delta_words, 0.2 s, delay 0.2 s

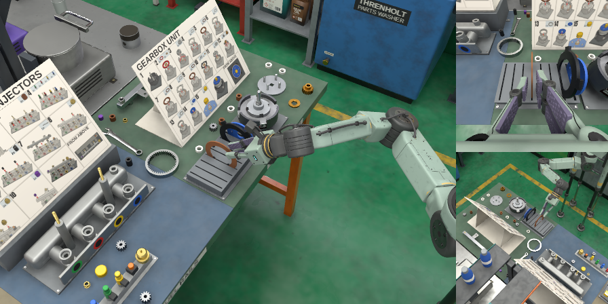R 5 1040 874, -65 64 41, 54 0 84, 15. Base. Camera 1143, -1 77 64, 100 1 0

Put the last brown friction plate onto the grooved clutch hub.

R up 1 close 15 B500500500
